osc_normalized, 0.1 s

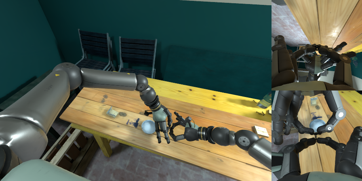R 502 -48 111, 15 84 -52, 99 -17 0, 1, tips 0 -11 129, 23 99 133, 0 7 130, -23 95 135. L 501 -39 125, -12 -60 -79, 98 -18 -1, 6, tips 0 14 129, 23 -91 139, 0 -10 131, -23 -82 143. Camera 133 26 737, 67 23 -71, 32 -95 0

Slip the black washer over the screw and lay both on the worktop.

[0.000, 0.000, 0.000, 0.000, 0.000, 0.000, 1.00, 0.000, 0.000, 0.000, 0.000, 0.000, 0.000, 0.000, 0.000, 0.000, 0.000, 0.000, 0.000, 0.002, -0.010, -0.005, 0.000, 0.000, 0.000, 1.00, 0.000, 0.000, 0.000, 0.000, 0.000, 0.000, 0.000, 0.000, 0.000, 0.000, 0.000, 0.000]
